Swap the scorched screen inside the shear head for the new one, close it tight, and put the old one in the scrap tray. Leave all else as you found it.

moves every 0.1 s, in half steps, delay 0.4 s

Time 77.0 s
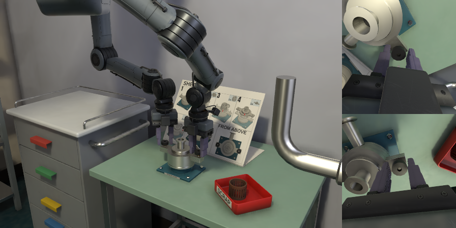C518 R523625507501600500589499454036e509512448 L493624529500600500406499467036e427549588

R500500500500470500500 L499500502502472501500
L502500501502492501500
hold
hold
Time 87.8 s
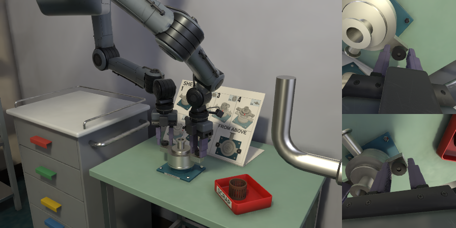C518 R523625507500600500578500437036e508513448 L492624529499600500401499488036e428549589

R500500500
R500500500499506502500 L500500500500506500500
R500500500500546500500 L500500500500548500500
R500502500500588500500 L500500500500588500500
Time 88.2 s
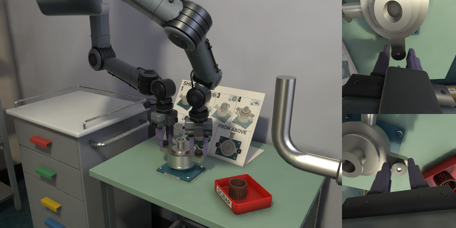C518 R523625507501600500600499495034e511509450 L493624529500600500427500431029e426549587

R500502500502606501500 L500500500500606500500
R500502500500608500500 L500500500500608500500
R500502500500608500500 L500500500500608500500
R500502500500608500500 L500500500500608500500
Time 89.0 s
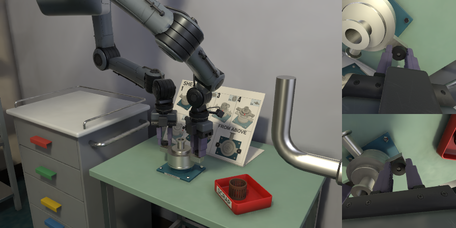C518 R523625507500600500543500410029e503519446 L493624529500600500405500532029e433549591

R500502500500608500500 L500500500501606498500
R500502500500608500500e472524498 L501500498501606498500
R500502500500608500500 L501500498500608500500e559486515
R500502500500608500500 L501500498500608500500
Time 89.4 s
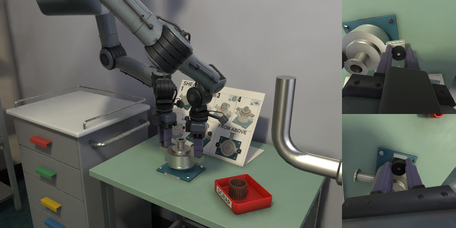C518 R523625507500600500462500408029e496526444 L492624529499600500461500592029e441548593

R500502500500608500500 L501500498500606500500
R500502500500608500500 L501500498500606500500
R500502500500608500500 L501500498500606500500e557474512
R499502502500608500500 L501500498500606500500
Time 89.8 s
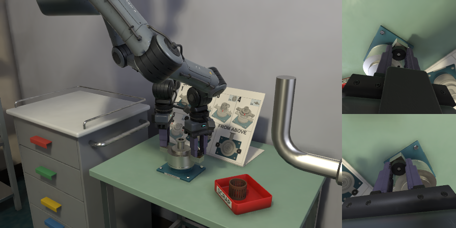C518 R523625507500600500406500467029e489531445 L492624529500600500542500591029e455545597

R499502502500608500500 L501500498500608500500
R499502502500600500510 L501500498500600500510e547474505
R500502500500568500507 L501500498500566500508
R500502500500530500500 L501500498500530500500
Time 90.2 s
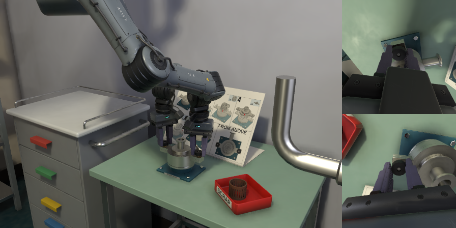C518 R523625507500600500418500557029e481537447 L492625529500600500598500520029e468539600

R500502500500510500500
R499500502500494500500 L500500500500494500500
R499498502501454498500 L500500500500454500500
R502498501501412498500 L500500500500412500500
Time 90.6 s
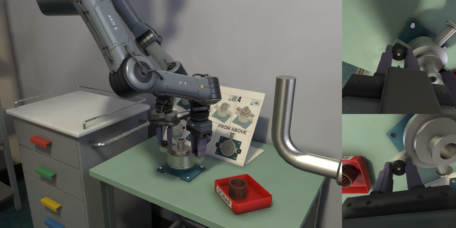C518 R523625507500600500457500590035e474541449 L493625529500600500595500469029e476535600

R501500498500394500500 L499500497500394500500e446530496
R501500498499392502500 L500500500500392500500
R498500499500392500500 L500500500500392500500
R500500500500392500500 L502500501501392498500e436528489
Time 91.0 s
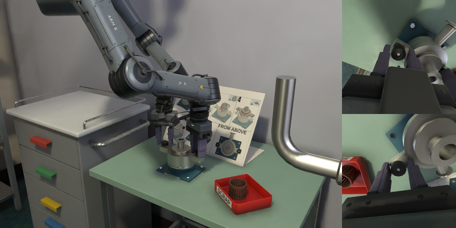C518 R523625507500600500437500578036e478539447 L493625529500600500600500491037e472537600

R500500500500394500500 L499500497501394498500
R500500500500394500500 L497500501500394500500
R500498500500392500500 L500500500501392498500
R501498503500392500500 L500500500501392498500e434516486
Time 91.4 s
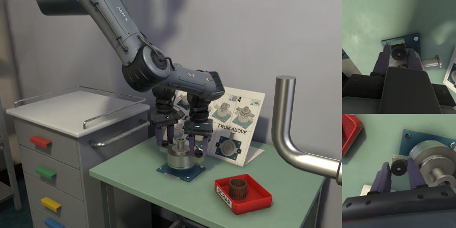C518 R523625507500600500400500505036e487533445 L493624529500600500573500568037e458544597

R500500500499394502500 L500500500500394500500
R500500500499392502500 L500500500500394500500
R502500501500392500500 L503498499501394498500
R500500500500392500500 L500500500501394498500
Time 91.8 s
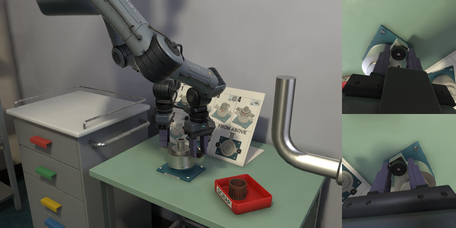C518 R523625507501600500429500430036e495526444 L493625529500600500498500600037e444548593

R498500499502392501500 L500500500501392498500
R500498500502394501500 L500500500501392498500
R500498500500394500500 L501500498501394498500
R499500502500392500500 L500500500500394500500
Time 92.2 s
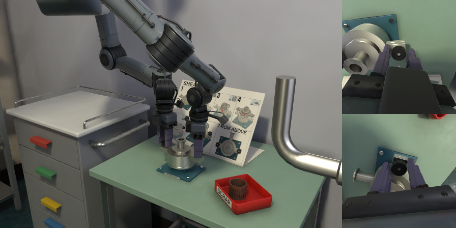C518 R523625507500600499505499400036e502520445 L493624529499600500424499566037e434549591

R500500500500392500500 L500500500500394500500
R500500500500392500500 L501500498501394498500
R500500500500392500500 L500500500501394498500
R500500500500400500486 L500498500500400500486
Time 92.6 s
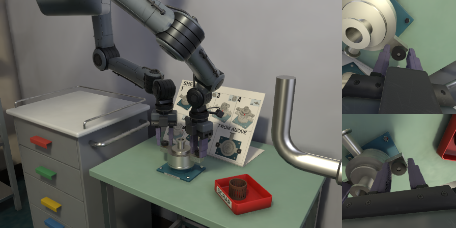C518 R523625507500600500577500436036e508513448 L493625529500600500401500487037e428549589

R500498500500434500500 L500500500500434500500
R501498498500470500500 L500500500500472500500
R500500500 L500500500500492500500
L500500500500498500500
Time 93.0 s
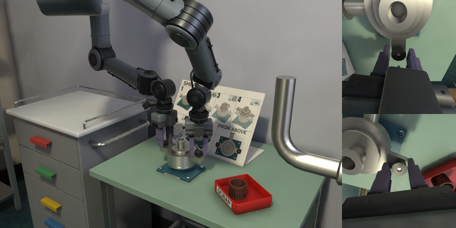C518 R523625507500600500597500523036e513506452 L493624529500600500450499413037e425549585

hold
hold
L500500500500500500494
hold
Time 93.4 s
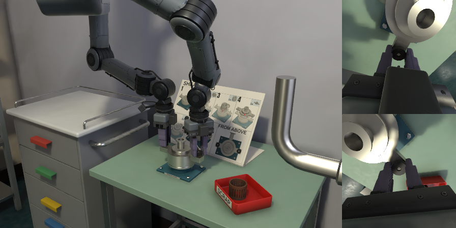C518 R523625507501600500593499536028e514505453 L493624529500600499462499407028e424549585

hold
R499502502499546502500 L500500500500548500500
R499502502499592502500 L500500500500594500500
R499502502502606501500 L500500500501606498500
R500502500500610500500 L500500500501608498500
R498502499500610500500 L500500500500608500500
R498502499500608500500 L500500500500608500500
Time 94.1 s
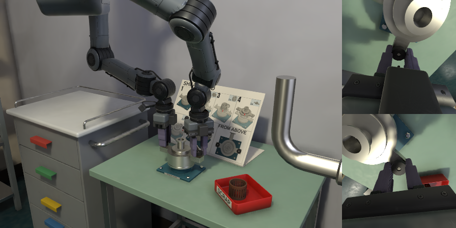C518 R523625507500600500599500512028e512508451 L493624529499600500440499420028e425549586

R498502499500608500500 L500500500500610500500
R498502499500608500500 L500500500500608500500
R498502499500608500500 L500500500501608498500
R498502499500610500500 L500500500501610498500e534496512
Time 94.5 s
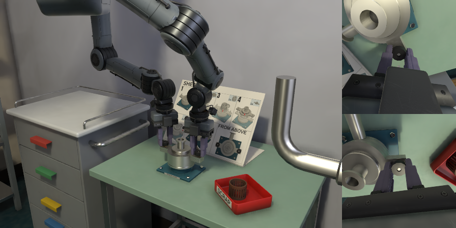C518 R524625507500600500576500435027e506515447 L493624529500600500401500490028e429549590

R498502499500608500500 L500500500500608500500
R497502501500608500500 L500500500500608500500
R497502501500608500500 L500500500500608500500
R497502501500608500500 L501500498498608499500
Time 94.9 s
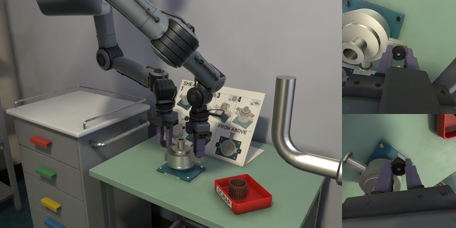C518 R524625507500600500502500400027e500522445 L492624529499600500426500568027e436549591

R499502502500608500500 L501500498498608499500
R499502502500608500500 L501500498498608499500e566480521
R499502502500608500500 L501500498498608499500
R499502502500608500500e468524507 L501500498498608499500
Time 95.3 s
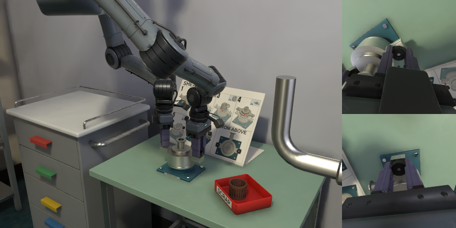C518 R524625507500600500427500432027e493529444 L492625529499600500501500600027e448547594

R499502502502608501500 L501500498500608500500
R499502502502608501500 L501500498500608500500
R499502502500608500500 L501500498500608500500e550472506
R499502502500602500510 L501500498500600500510
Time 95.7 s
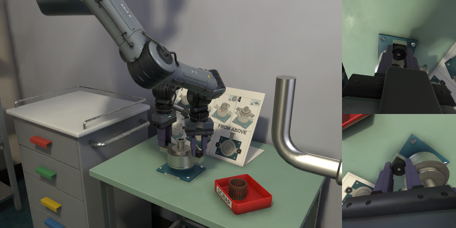C518 R523625507500600499400500509027e485534445 L492625529500600500575500566027e463542598

R499502502500566500509 L501500498500566500509
R500502500500530500500 L501500498500530500500
L501500498500510500500
R500502500500494500500 L500500500500494500500
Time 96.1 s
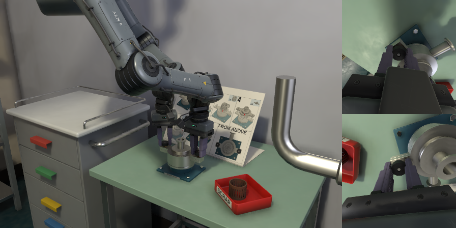C518 R523625507500600499439500579027e476540449 L493625529500600500599500489027e474535600

R501500503501454498500 L500500500500454500500
R502498501503412499500 L500500500500412500500e455526501
R501498498500394500500 L498502499500394500500
R501500498499392502500 L500502500500392500500
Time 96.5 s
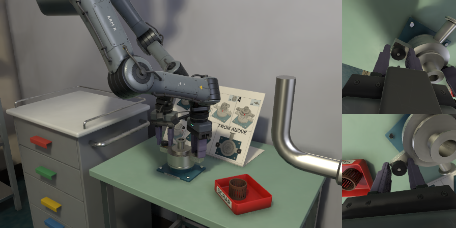C518 R523626507500600499458500591036e474541449 L493625529500600500595500468036e476534600

R499500502499392502500 L500500500500392500500e444530493
R500500500500392500500 L500500500501392498500
R498500499500394500500 L498500499501394498500
R500498500500394500500 L500500500500394500500e432522485
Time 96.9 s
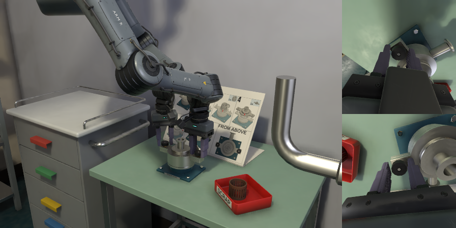C518 R523626507500600500407500536036e483535446 L493625529500600500591500542036e466540599

R502498501500392500500 L502500501500392500500
R500500500500392500500 L498500499501392498500
R500500500500392500500 L500500500501394498500
R500500500502392501500 L500500500501394498500
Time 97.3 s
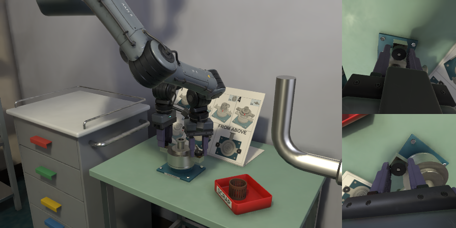C518 R523626507500600500406500465036e492529444 L493625529500600500539500592036e452546596

R500500500500394500500 L501498498501394498500
R500500500500394500500 L501500498500394500500
R501500503500392500500 L500500500500394500500
R502498501500392500500 L499500502501392498500
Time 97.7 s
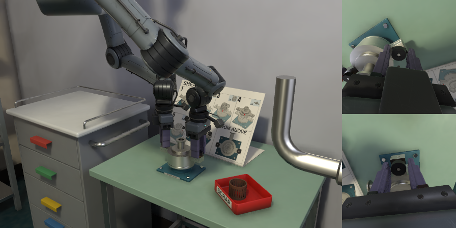C518 R523625507501600500464500407036e499523444 L493625529499600500457500590036e439549592

R500498500500392500500 L500500500501394498500
R500500500500392500500 L500500500501394498500
R500500500500394500500 L501500498500394500500
R500500500500394500500 L500500500500394500500
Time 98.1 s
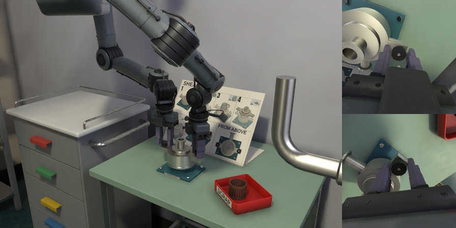C518 R523626507501600500545500411036e505516446 L493625529499600500404499529036e431549590

R500500500500392500500 L500500500501394498500
R500500500499398502480 L500500500501400498480
R500498500499434502500 L500500500500434500500
R501498498500470500500 L500500500500470500500
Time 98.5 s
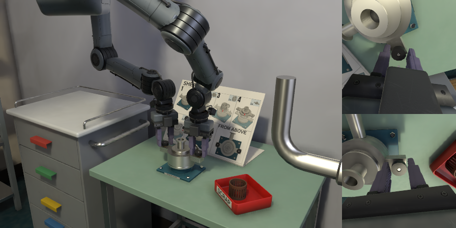C518 R523625507501600500596500473036e511509450 L493625529499600500414499448036e426549587

R498500499
R499500502500506500500 L500500500500506500500
R499500502500546500500 L500500500500546500500
R499500502500588500500 L500500500500588500500
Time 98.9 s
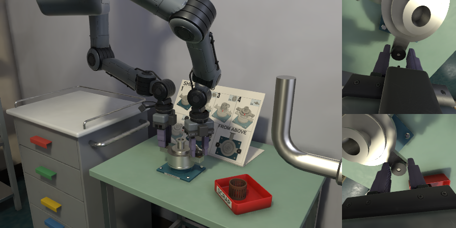C518 R523625507500600500593500535036e514505453 L493625529500600500461500408029e424549585

R499500502500606500500 L500500500500606500500
R500500500500610500500 L500500500500610500500
R500502500500608500500 L500500500500608500500
R500502500500608500500 L500500500500608500500
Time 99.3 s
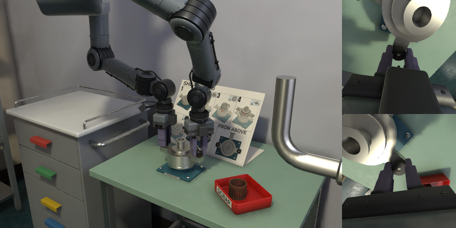C518 R523625507500600500599500512027e512508451 L493625529500600500441499420028e426549587

R500502500500608500500 L500500500501608498500
R500502500500608500500 L500500500501608498500e524500510
R500500500500608500500 L500500500500608500500
R500500500500608500500 L500500500500606500500
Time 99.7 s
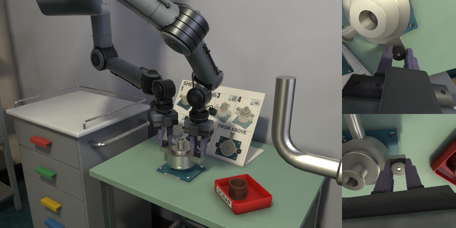C518 R523625507500600500576500435027e506515447 L493625529499600500400499491028e430549590

R500500500500608500500 L500500500500606500500
R500500500500608500500 L500500500500608500500
R500500500500608500500 L500500500500608500500
R500500500500608500500 L501500498500606500500
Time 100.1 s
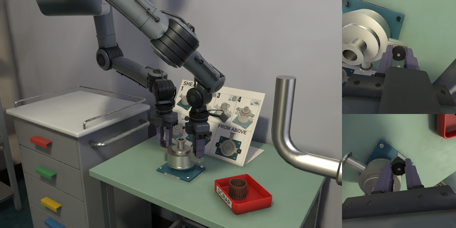C518 R523625507500600500502500400027e500522445 L492625529500600500427500568027e436549592

R500500500500608500500 L501500498500606500500
R500500500500608500500 L501500498500608500500
R500500500500608500500 L501500498500608500500e563476517
R500502500500602500500 L501500498500604500500
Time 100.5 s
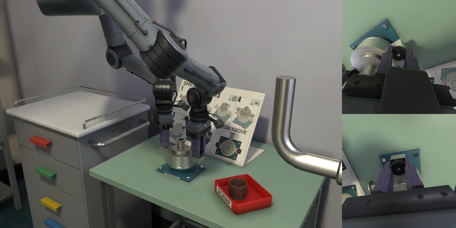C518 R523625507500600500427500432027e493529444 L492625529500600500501500600027e449547595

R498502499500582500500 L501500498500584500500
R498502499500558500500 L501500498500562500500
R498502499500532500500 L500500500500536500500
hold
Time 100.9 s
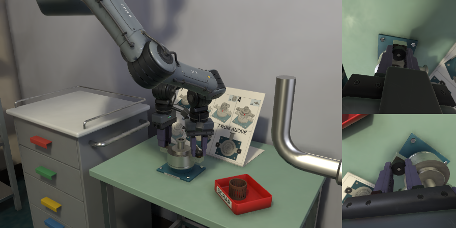C518 R523626507500600500400500508027e485534445 L492625529500600500573500568027e463542599

R498502499500506500500
hold
R498502499500504500517 L500500500500502500515
hold
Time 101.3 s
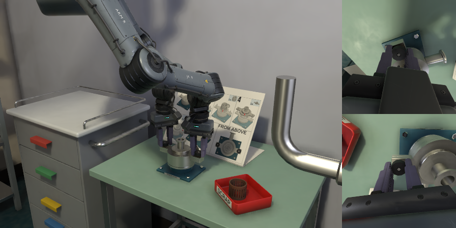C518 R523626507500600500409500541027e482536446 L493625529500600500593500537029e467539599

hold
hold
hold
R502498501500502500500
R502494501 L500496500500494500500
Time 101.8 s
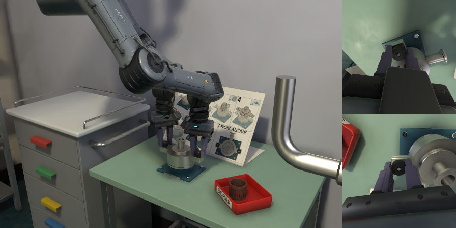C518 R523626507500600500409500542034e482537446 L493625529500600500593500536041e467539599

R500476500e508494497 L500478500500456500500e471514495
R500458500 L500460500500420500500e451524485
R500458496 L498458504500426500500e455522483
R498466490 L499464506501446498500e501500498
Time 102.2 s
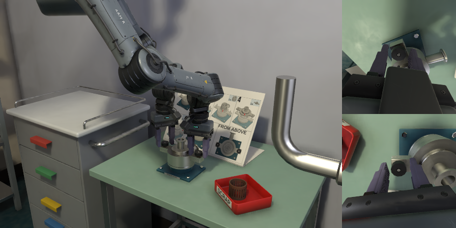C518 R523626507500600500410500543044e482537446 L493625529500600500593500536044e467539599

R499468488e510492489 L498468508501456498500e570464525
R503466490e517488488 L500468513500456500500e599444534
R502464483e525478476 L498468523501448503500e588442534
R496460467e539458452 L489462537501432503500e569440540
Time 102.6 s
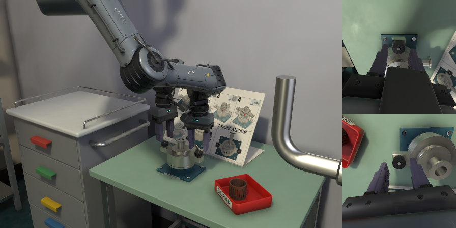C518 R523618506500600500410500543044e483536444 L492617530500600499565501576044e461542598

R495458451e541444438 L488458548501416503500e556440549
R496462454e531448444 L490464544499406502500e552438545
R493472463e520460459 L489472537499408502500e548440534
R496486480e510478478 L494484522501442503500e530462517
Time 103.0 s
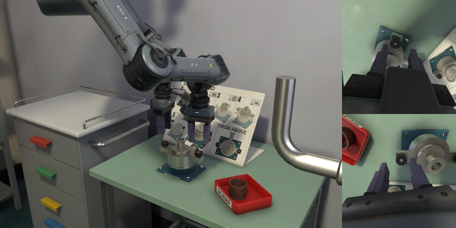C518 R523608501501600500410500543044e489530438 L491608535501600500524500597044e479530606

R499496493
L499500502
L499500502500500500500
hold
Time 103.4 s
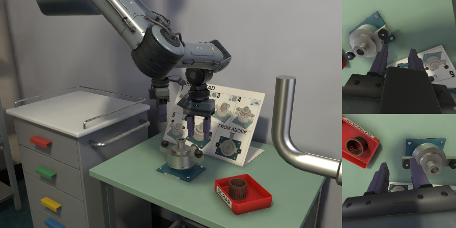C518 R522602493500600500410500543044e493521428 L489602542501600500466500594044e488519614

hold
hold
hold
hold
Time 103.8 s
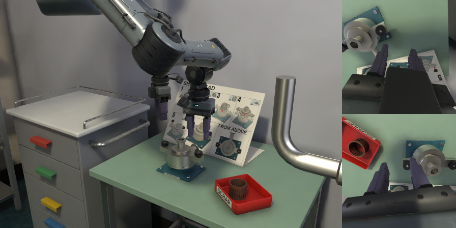C518 R522602493500600500410500543044e493521428 L489602543500600500463500593044e488519614

hold
hold
hold
hold
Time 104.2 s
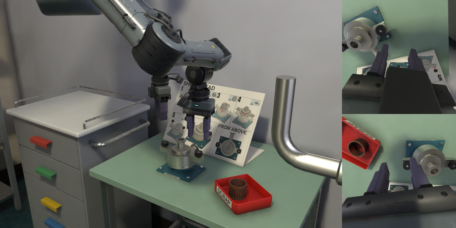C518 R522602493500600500410500543044e493521428 L489602543500600500463500593044e488519614

hold
hold
hold
hold
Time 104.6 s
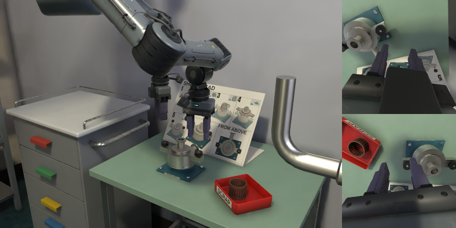C518 R522602493500600500410500543044e493521428 L489602543500600500463500593044e488519614

done
